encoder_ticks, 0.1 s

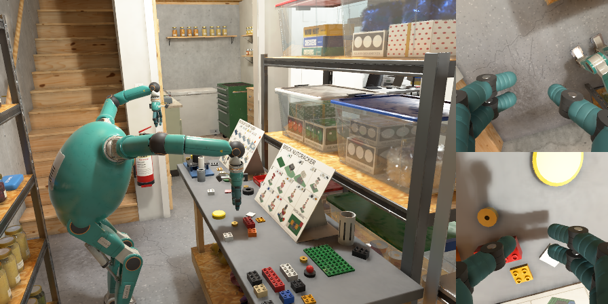R joints 107 105 -99 57 115 -82 -90, 419 -696 71, 0 2 -100, 47 88 2, 31, tips 0 -25 146, 12 24 146, -12 23 146. L joints 140 96 -88 105 -65 105 -86, 441 347 241, -1 0 -100, -58 -81 0, 31, tips 0 25 145, 12 -23 147, -12 -23 147. Torso joints 384. Base. Camera -259 -1866 683, 46 84 -27, 87 -49 -3
3262,3243,918,2696,3357,1115,1026,31,0,-25,146,12,24,146,-12,23,146,3643,3145,1041,3241,1306,3238,1072,31,0,25,145,12,-23,147,-12,-23,147,384,0,0,2048

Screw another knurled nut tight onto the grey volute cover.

3217,3244,909,2630,3395,1128,946,31,0,-25,146,12,24,146,-12,23,146,3643,3145,1041,3240,1306,3238,1071,32,0,24,145,12,-24,147,-12,-24,147,384,0,0,2048
